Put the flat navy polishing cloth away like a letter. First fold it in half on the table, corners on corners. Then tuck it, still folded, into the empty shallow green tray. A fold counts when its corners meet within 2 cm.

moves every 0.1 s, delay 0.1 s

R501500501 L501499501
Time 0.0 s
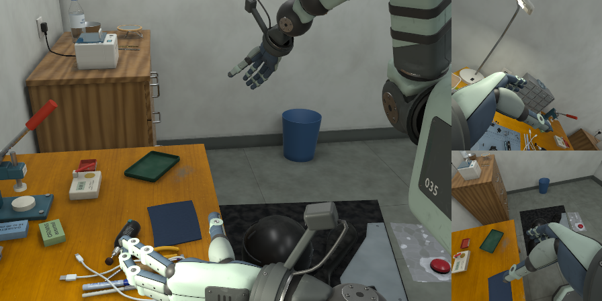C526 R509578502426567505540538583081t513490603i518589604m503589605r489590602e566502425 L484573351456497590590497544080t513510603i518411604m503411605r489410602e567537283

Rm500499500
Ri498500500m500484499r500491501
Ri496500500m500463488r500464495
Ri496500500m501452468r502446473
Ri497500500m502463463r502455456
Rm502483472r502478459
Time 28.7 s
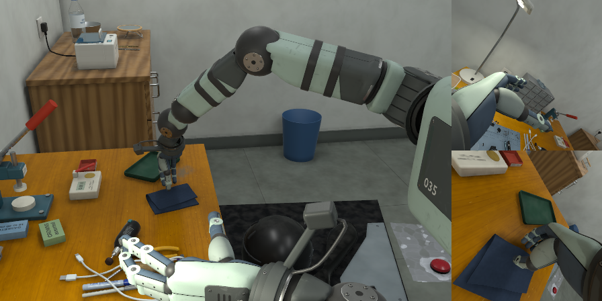C526 R463650509505598481475520595028t513519604i518560605m503560605r490560602e516552464 L484573351456497590590497544080t513510603i518411604m503411605r489410602e567537283

R502482498511500503500
R501484498511500503500
R501488499508500503500
R501493500505500502500
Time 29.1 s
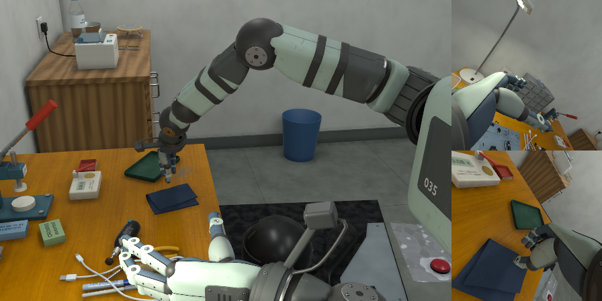C526 R463644509501600496474505596028t513519604i518560605m503560605r490560602e516548456 L484573351456497590590497544080t513510603i518411604m503411605r489410602e567537283

hold
hold
hold
hold
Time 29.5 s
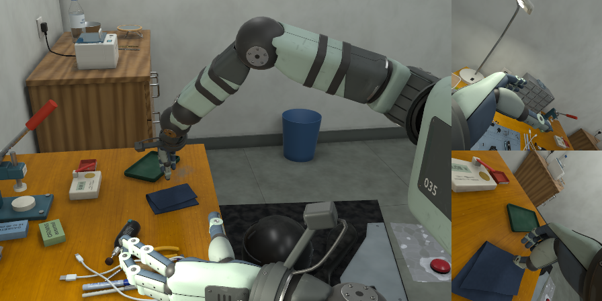C526 R463642509500600500474500597028t513519604i518560605m503560605r490560602e516547454 L484573351456497590590497544080t513510603i518411604m503411605r489410602e567537283

hold
hold
R501500500
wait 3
Rt500499500i500501500
Rt500493501i499508501m500493495r500495498
Rt500483501i497519501m501481481r500484489
Rt500475500i496525499m502477465r501474472
Rt500477498i496521497m501484466r502478460
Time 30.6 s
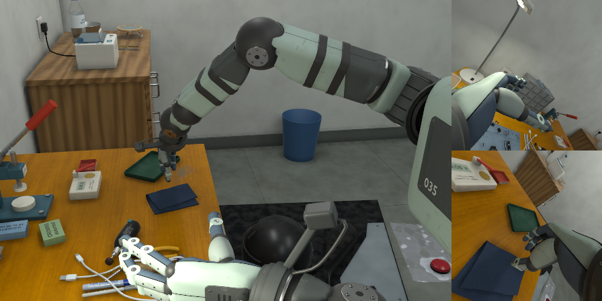C526 R463642509500600500474500597038t512509606i516573607m504546594r490550596e516547454 L484573351456497590590497544080t513510603i518411604m503411605r489410602e567537283

Ri498512497m500495477r501491467
Rt500493498i498505498m501500490r501498483
Rm500501495r501499494
Rr500500496
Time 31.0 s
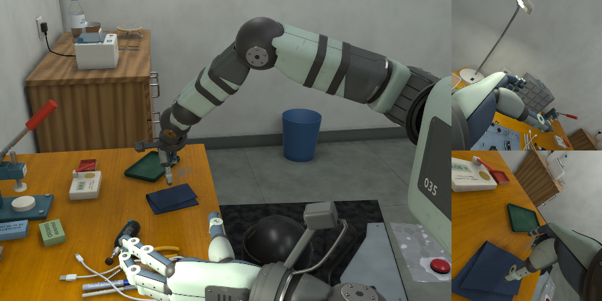C526 R463642509500600500474500597060t512490603i513589604m505536564r491534559e516547454 L484573351456497590590497544080t513510603i518411604m503411605r489410602e567537283

hold
hold
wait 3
R502500500
R503503498503498501500e497506491
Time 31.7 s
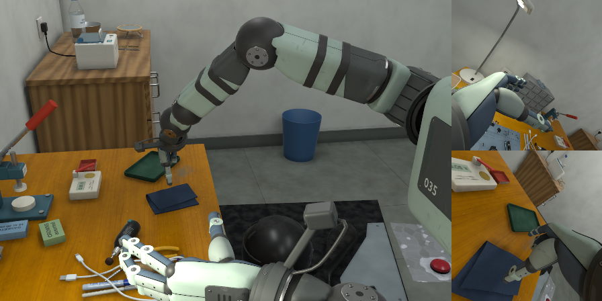C526 R463642509500600500474500597061t512489603i512589603m505537562r491534555e516547454 L484573351456497590590497544080t513510603i518411604m503411605r489410602e567537283

R504506497506496502500
R505510494510494503500
R506512493512492504500
R506513494510493504500
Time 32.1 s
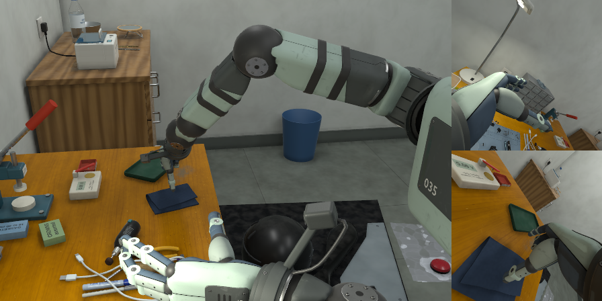C526 R465646508496599511468489594061t512489603i512589603m505537562r491534555e515550449 L484573351456497590590497544080t513510603i518411604m503411605r489410602e567537283

R505511497507495503500
R503509499
R501507500
R500504500
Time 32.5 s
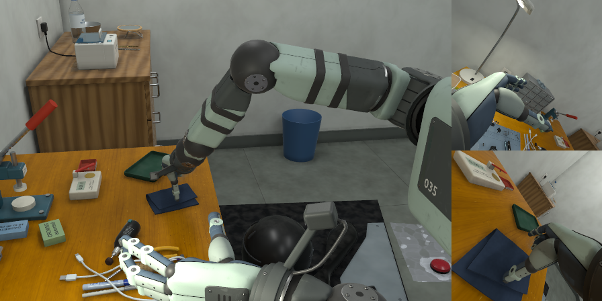C526 R466650507492598519462480590061t512489603i512589603m505537562r491534555e513555444 L484573351456497590590497544080t513510603i518411604m503411605r489410602e567537283

R501502500
hold
hold
hold
hold
hold
Rt501500500
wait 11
Rt500501499
hold
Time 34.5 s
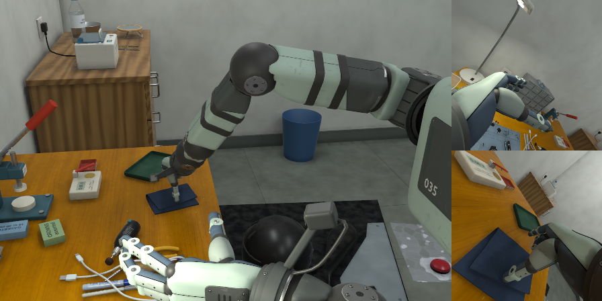C526 R466651506492598519462480590061t513489603i512589603m505537562r491534555e513556444 L484573351456497590590497544080t513510603i518411604m503411605r489410602e567537283

hold
Rt501501500
hold
Rt500500501
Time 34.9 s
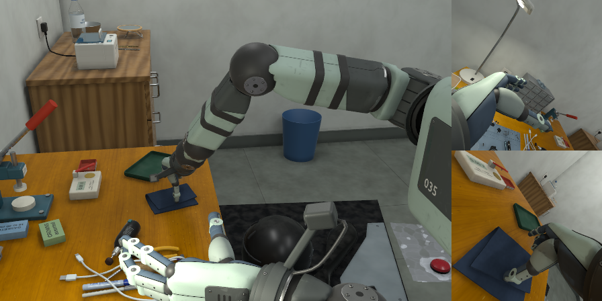C526 R466651506492598519462480590060t513490602i512589603m505537562r491534555e513556444 L484573351456497590590497544080t513510603i518411604m503411605r489410602e567537283

hold
hold
Rt500501500
Rt500502500
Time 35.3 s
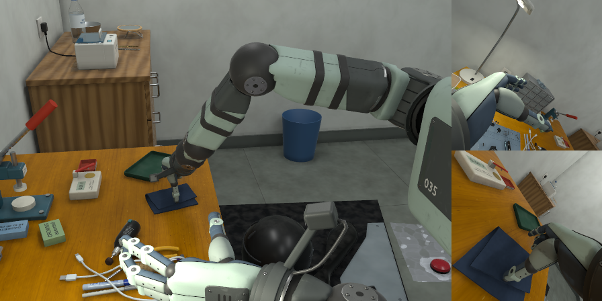C526 R466651506492598519462480590060t513491603i512589603m505537562r491534555e513556444 L484573351456497590590497544080t513510603i518411604m503411605r489410602e568537283

hold
hold
Rt500502500
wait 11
R501500500
R501501500
R501501498
R500501497
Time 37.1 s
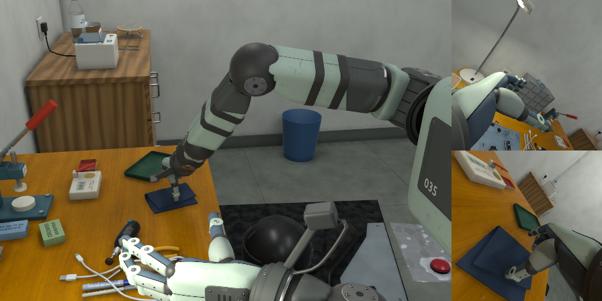C526 R466651506492598519462480590057t513494603i512589603m505537562r491534555e513556444 L484573351456497590590497544080t513510603i518411604m503411605r489410602e567537283

R500501495
R500501495
R500501494t501499500
R500501494
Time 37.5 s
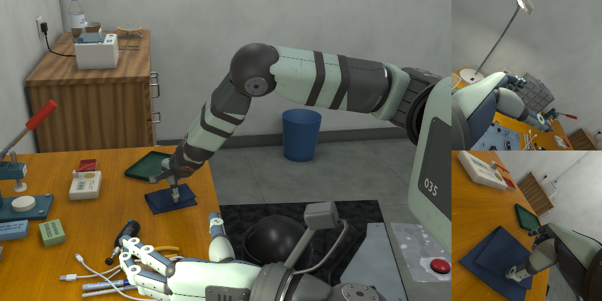C526 R466652505492598519462480590056t512495603i512589603m505537562r491534555e513556443 L484573351456497590590497544080t513510603i518411604m503411605r489410602e567537283

R500501495t502499500
R501501496
R501501497
hold
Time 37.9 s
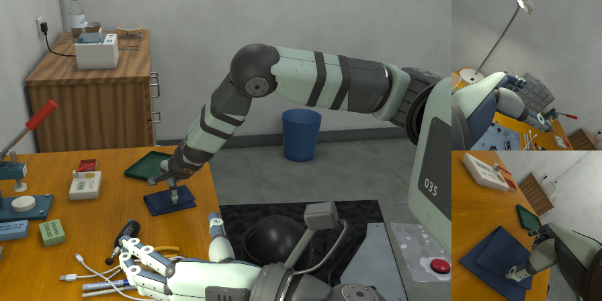C526 R465651503492598519462480590056t513495603i512589603m505537562r491534555e513556442 L484573351456497590590497544080t513510603i518411604m503411605r489410602e567537283

hold
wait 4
R501501500501500500500
hold
hold
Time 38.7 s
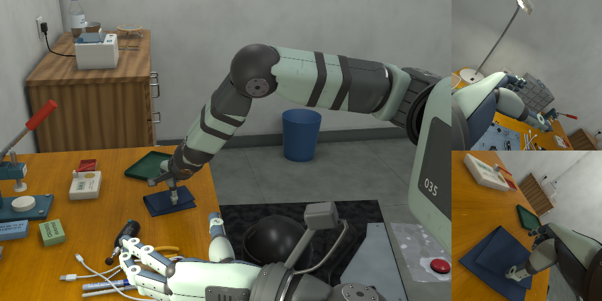C526 R465651502492598519462479590056t513495603i512589603m505537562r491534555e513556442 L484573351456497590590497544080t513510603i518411604m503411605r489410602e567537283

Rt502499499
hold
Rt502499500
Rt502500501
hold
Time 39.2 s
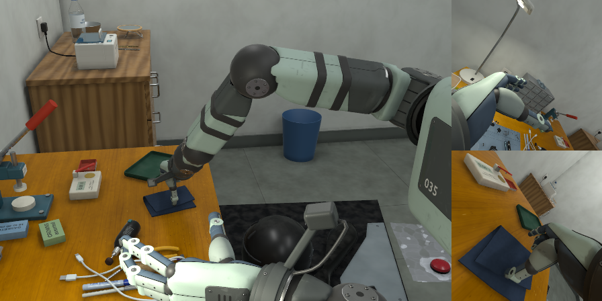C526 R465652502492598519462479590056t514494603i512589603m505537562r491534555e513556442 L484573351456497590590497544080t513510603i518411604m503411605r489410602e567537283

hold
R501501500t501499499
Rt501499499
hold
Rt501500500
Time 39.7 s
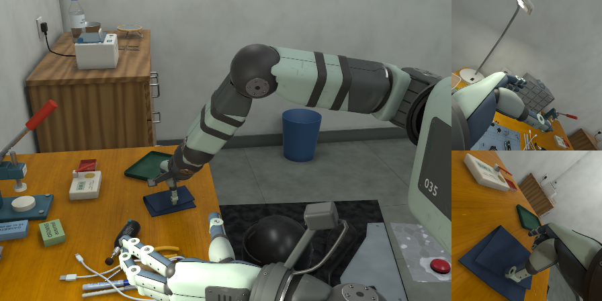C526 R465652502492598519462479590056t514494603i512589603m505537562r491534555e513556442 L484573351456497590590497544080t513510603i518411604m503411605r489410602e567537283

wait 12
Rt501500500
hold
hold
hold
hold
hold
hold
hold
hold
hold
R501497501t500505503i500493502
R503495500499500500500t501503501i500497501
R509496500496498498500t501500500i500499501
R515499500493496497500t499496499
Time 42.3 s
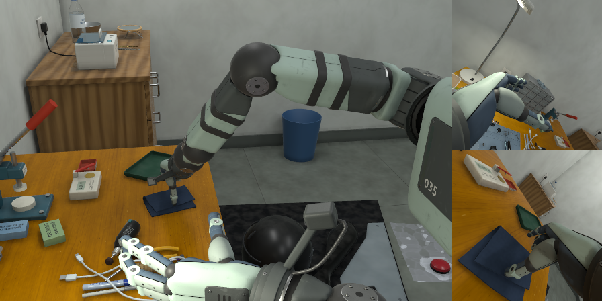C526 R466651502492598519462480590051t514497605i512585605m505537562r491534555e514555442 L484573351456497590590497544080t513510603i518411604m503411605r489410602e567537283

R518502500492496496500t498494499
R517504499492496496500
R510506499495497498500t499498500
R504507500
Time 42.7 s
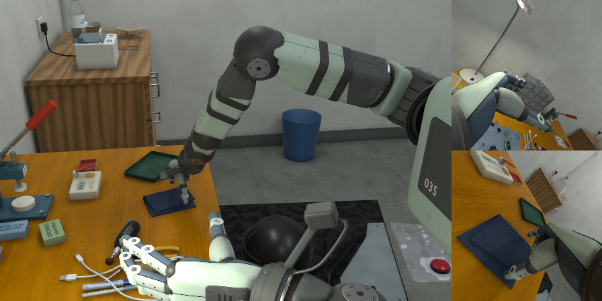C526 R472651501497600508456492590057t513492604i512587604m505537562r491534555e515549446 L485573351456497590590497544080t513510603i518411604m503411605r489410602e568537283

R501505500
R501503500
hold
hold
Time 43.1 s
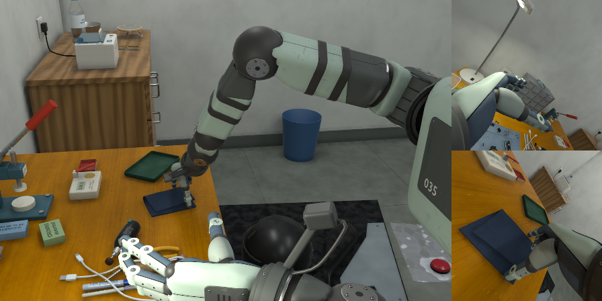C526 R473654501497600506455493589058t512491604i512587604m505537562r491534555e515550447 L484573351456497590590497544080t513510603i518411604m503411605r489410602e567537283

hold
hold
R502501499499500499500t500506501i500494501
R502501498498500499500t500508501i500493501
R502501498i500494501
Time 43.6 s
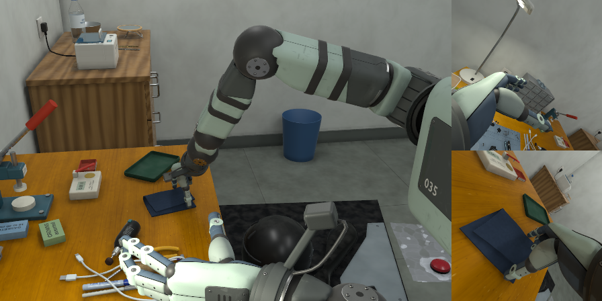C526 R473654501498600505455495589054t512493604i512584605m505537562r491534555e515550448 L484573351456497590590497544080t513510603i518411604m503411605r489410602e567537283

R502501498t500509501i500493501
R502500497t501527500i501475500m501500498r500500498
R502500498t503543495i504459494m501500497
R502501499t503540493i504463492r500500497
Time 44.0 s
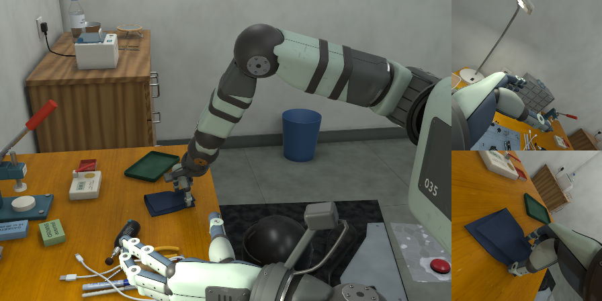C526 R474654499498600504455496589030t512509605i513567607m505537561r491534554e515549448 L484573351456497590590497544080t513510603i518411604m503411605r489410602e567537283

Rt503533487i504470486m500500497
Rt501519493i501483493m500500497r500500498
Rt500511497i500491497r500500498
Rt500507498i500495498m500500497r500500498
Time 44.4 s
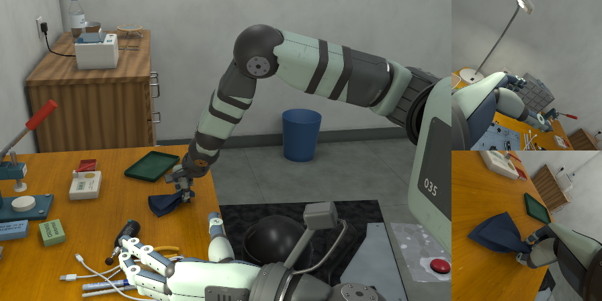C526 R474654499498600504455496589004t513527603i514550604m506537558r491534552e515549447 L484573351456497590590497544080t513510603i518411604m503411605r489410602e567537283

Rt500505499i499496499r500500498
Rt500504499i499497499m500500498r500501498
Rt500502500i500498500
Rt500501500i500499500
Rm500500502r500500501
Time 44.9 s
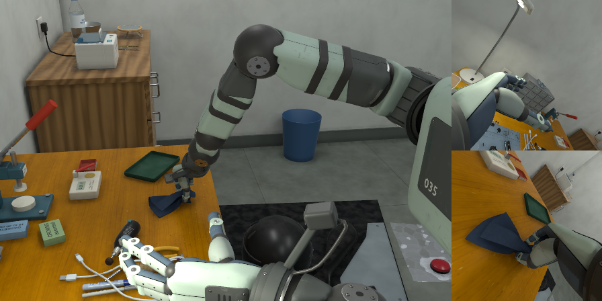C526 R474654499498600504455496589007t512526604i513553605m506537555r491535549e515549447 L484573351456497590590497544080t513510603i518411604m503411605r489410602e567537283

Rt500501500i500499500r500500502
Rt500494501i499506501m500499503r500499503
R500500501t500481502i499519502m500500504r500499504
Rt500473500i499526500m500500504r500499504
Rt500477499i500522499m499500504r500500504
R501499500t501484498
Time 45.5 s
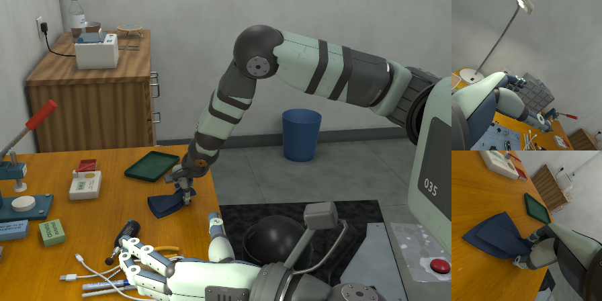C526 R474654500498600504455496589028t512512606i512569607m506537560r491534553e515549447 L484573351456497590590497544080t513510603i518411604m503411605r489410602e567537283

Rt500493499
Rt500498500m500500501
hold
R500499501
hold
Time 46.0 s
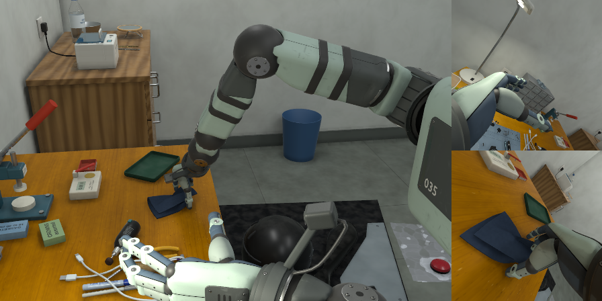C526 R474654500498600504455496589049t512497604i512581605m505536562r491534556e515549447 L484573351456497590590497544080t513510603i518411604m503411605r489410602e567537283

hold
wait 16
R501496501
R501492501
R501488500
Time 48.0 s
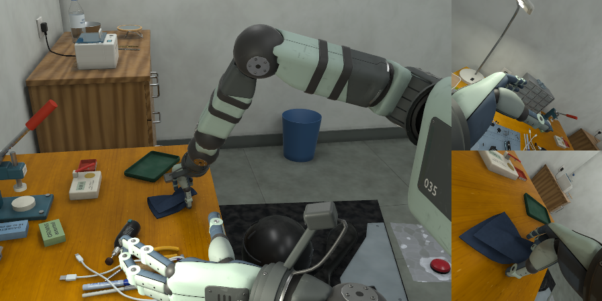C526 R474653500498600504455496589049t512497605i512581605m505536562r491534556e515549447 L484573351456497590590497544080t513510603i518411604m503411605r489410602e567537283

R501485500500501500500
R498484501499504500500
R493484502498507500500
R489486504498510499500
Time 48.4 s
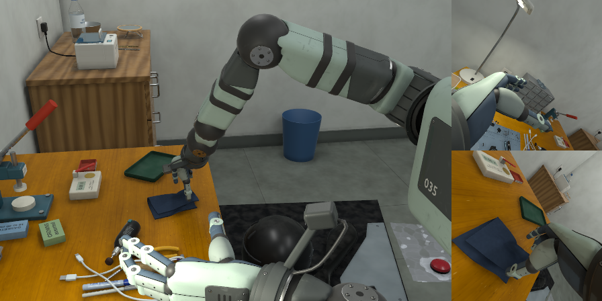C526 R473648500498600504457496590049t512497605i512581605m505536562r491534556e517544447 L484573351456497590590497544080t513510603i518411604m503411605r489410602e567537283

R487488505498513499500
R489490505498512499500
R492493503498508500500
R497495502499504500500
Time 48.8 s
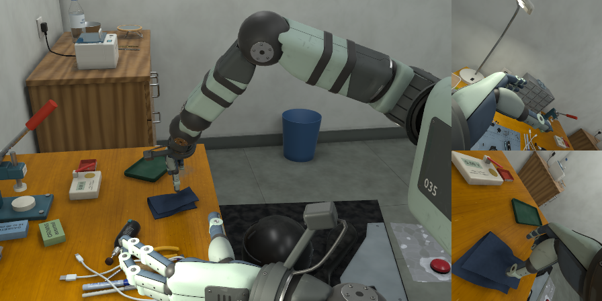C526 R468643502500600501473499596049t512497605i512581605m505536562r491534556e517544449 L484573351456497590590497544080t513510603i518411604m503411605r489410602e567537283

hold
R501499500
hold
hold
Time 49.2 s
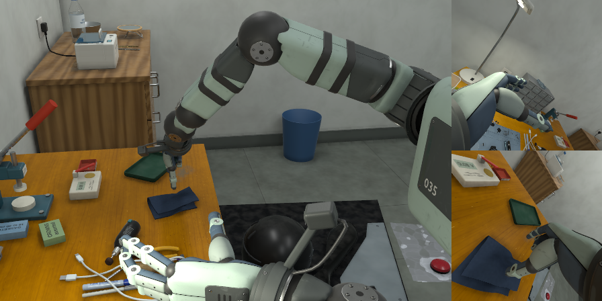C526 R467642502500600500476500597049t512497605i512581605m505536562r491534556e517544449 L484573351456497590590497544080t513510603i518411604m503411605r489410602e567537283

hold
R500500500t500503500i500496500
R500501500499499500500t500507500i500492500
R500503500498499499500t500510500i500489500
R501504500497498499500t500511500i500489500
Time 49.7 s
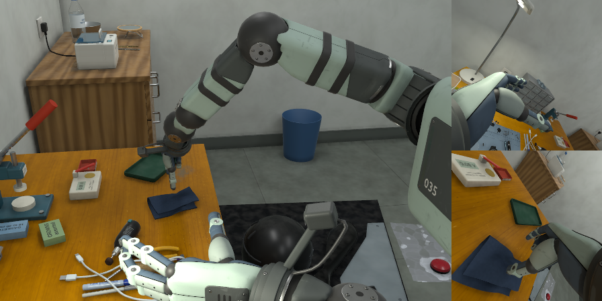C526 R467642502500600499475501597042t513501605i512575605m505536562r491534556e517544449 L484573351456497590590497544080t513510603i518411604m503411605r489410602e568537283

R501504500497498499500t500511500i500489500
R500503499497498499500t500510500
R500504499497498499500t500508500i500495500
R500504499497498499500t500503500
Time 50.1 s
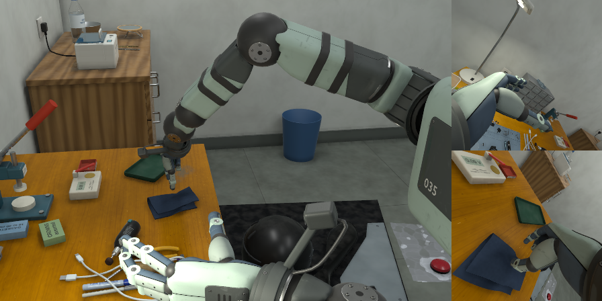C526 R466644501502600494473506596024t512514605i512564605m505536562r491534556e517545452 L484573351456497590590497544080t513510603i518411604m503411605r489410602e568537283

R501504500497498499500t501508498i502488498m500500499r500500499
R501504500497498499500t500499500i500499500m500501500
R500504499497498499500t500502500i500499500
R500504499496498500500t501513497i501489497m500500499r500500499
